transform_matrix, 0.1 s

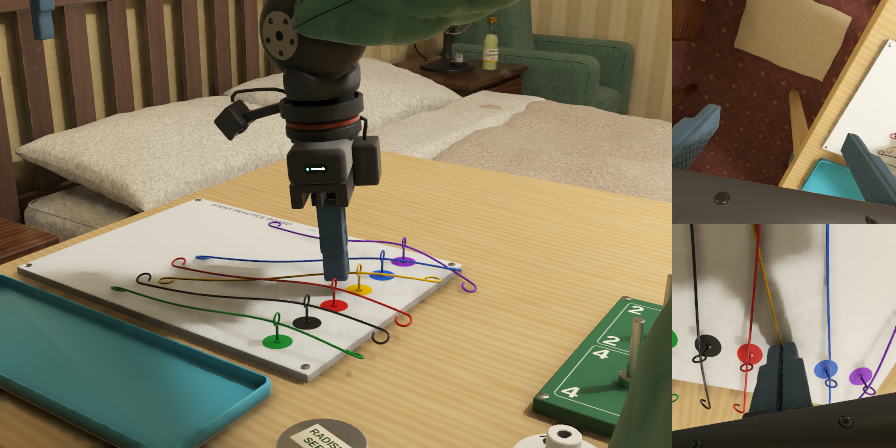R 728 73 32, 3 -8 -100, 95 30 0, 1. L 781 494 214, 0 0 -100, 0 -100 0, 110. Camera 108 -215 329, 85 39 -35, 42 -91 0
right matrix: -0.302 0.953 0.029 0.728 0.950 0.303 -0.077 0.073 -0.082 0.005 -0.997 0.032; gripper: 0.001
left matrix: 1.000 0.000 -0.002 0.781 0.000 -1.000 0.000 0.494 -0.002 0.000 -1.000 0.214; gripper: 0.110

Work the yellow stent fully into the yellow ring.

right matrix: -0.303 0.953 0.022 0.730 0.951 0.303 -0.067 0.072 -0.071 0.000 -0.997 0.033; gripper: 0.005
left matrix: 1.000 -0.002 -0.002 0.781 -0.002 -1.000 -0.002 0.494 -0.002 0.002 -1.000 0.214
